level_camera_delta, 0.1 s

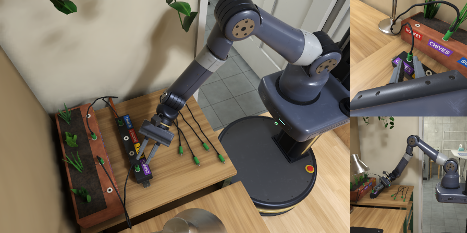R -109 838 395, -46 50 -74, -89 -34 32, 24. Base. Camera 906, 0 83 56, 100 0 0

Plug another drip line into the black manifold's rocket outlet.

R511494512515479519500 B500500500
